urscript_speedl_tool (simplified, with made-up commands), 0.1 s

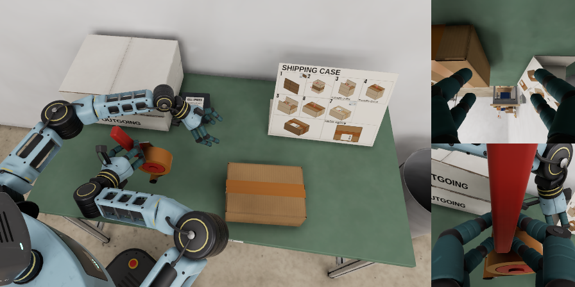R -269 781 443, 23 41 88, 94 -34 -9, 15, tips 18 -15 131, 19 16 130, -19 15 130, -19 -17 130. L -28 882 569, 69 72 -10, 14 0 99, 75, tips 19 46 131, 19 -46 131, -19 -45 131, -19 46 131. Base. Camera 1062, -2 86 51, 100 2 0

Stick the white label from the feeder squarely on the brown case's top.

right: speedl(in_tool([-0.031, -0.049, 0.003, 0.02, -0.19, 1.00]), a=5)
right: rq_move(255)
right: set_thumb([0.000, 0.000, 0.000])
right: set_index([0.000, 0.000, 0.000])
right: set_middle([0.000, 0.000, 0.000])
right: set_ring([0.000, 0.000, 0.000])
left: speedl(in_tool([0.000, 0.000, 0.000, 0.00, 0.00, 0.00]), a=5)
left: rq_move(83)
left: set_thumb([0.000, 0.000, 0.000])
left: set_index([0.000, 0.000, 0.000])
left: set_middle([0.000, 0.000, 0.000])
left: set_ring([0.000, 0.000, 0.000])
set_base([0.000, 0.000, 0.00])
